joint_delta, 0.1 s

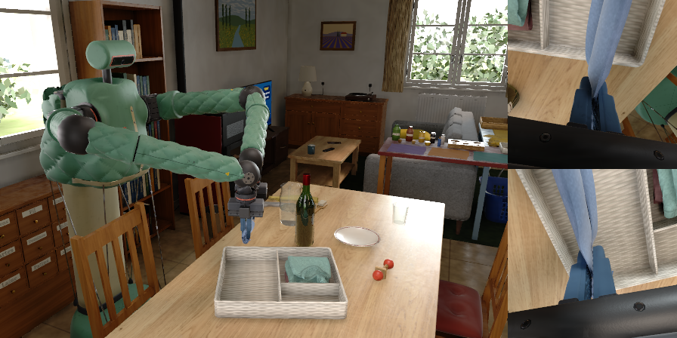R joints 101 37 -116 83 102 -73 -72, 911 -250 195, -1 1 -100, 92 40 0, 4. L joints 100 11 -112 81 103 -73 -1, 847 -105 194, -1 1 -100, -92 -39 0, 4. Torso joints 699. Base. Camera 1547 -1337 811, -47 83 -30, 87 49 0

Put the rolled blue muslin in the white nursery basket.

R468479508426499507438496 L470466501425494503486497 B500500500
